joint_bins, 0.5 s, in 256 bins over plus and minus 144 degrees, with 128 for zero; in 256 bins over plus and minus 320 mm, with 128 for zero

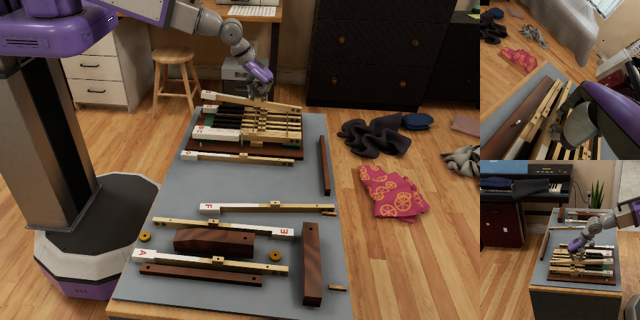R joints -6 70 51 -6 -40 9, 633 66 119, -12 -1 -99, 99 0 -12, 3, tips 15 31 122, 15 64 122, 7 33 70, -8 28 64, -17 31 57. Torso joints 688. Base. Camera 697 -987 663, -9 79 -61, 99 12 0

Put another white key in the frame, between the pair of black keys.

128 127 128 128 130 128 0 128 128 128 128 128 128 128 128 128 128 128 128 128 128 128 128 128 128 128
